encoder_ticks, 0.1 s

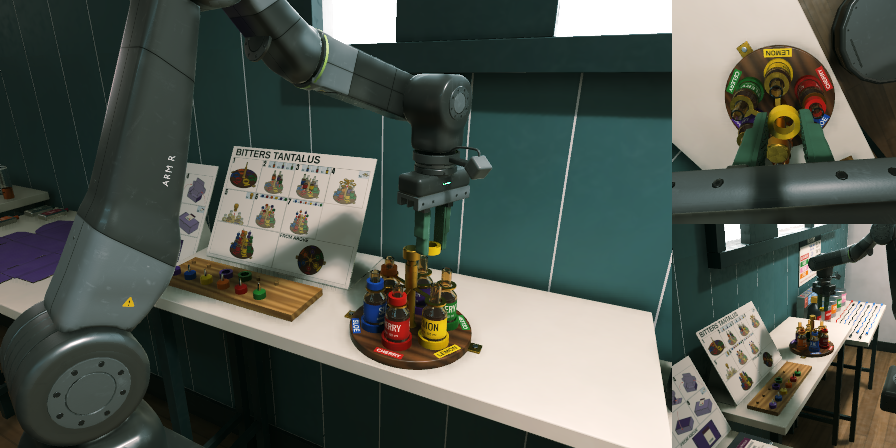R joints 19 32 77 0 71 97, 521 -229 200, 0 0 -100, -90 44 0, 29. Torso joints 476. Base. Camera -147 -441 494, 81 47 -35, 49 -87 -2
2267,2410,2923,2051,2858,3149,29,476,0,0,2048

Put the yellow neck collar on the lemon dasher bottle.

2279,2429,2917,2048,2843,3138,19,476,0,0,2048
